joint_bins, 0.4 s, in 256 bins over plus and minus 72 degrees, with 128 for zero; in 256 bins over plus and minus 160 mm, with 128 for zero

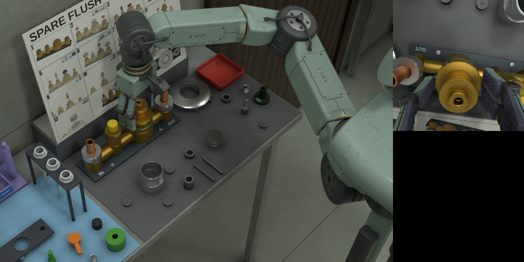R joints 31 103 -80 95 -76 99 -125, 719 157 89, 0 0 -100, -18 98 0, 71. Torso joints 570. Camera -95 815 1246, 45 -47 -76, -70 -72 4

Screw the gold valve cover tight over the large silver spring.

129 131 125 128 131 125 170 121 128
